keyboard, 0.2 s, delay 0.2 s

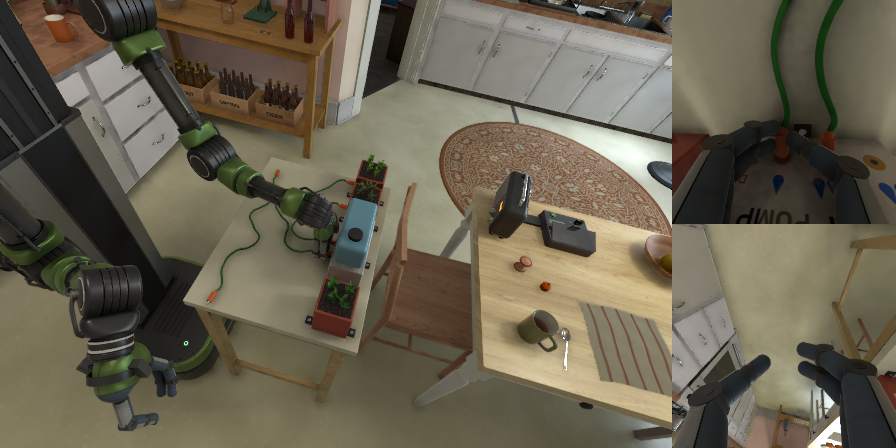R -243 685 108, 30 92 -26, 12 23 96, 29, tips 0 -23 146, 12 22 147, -12 22 147. L 63 832 558, 9 99 -14, 37 9 93, 6, tips 0 10 142, 12 -12 145, -12 -14 145. Base. Camera 877, 9 77 63, 99 -12 0

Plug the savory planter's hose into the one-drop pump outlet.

L> d5 r1 s2 x6
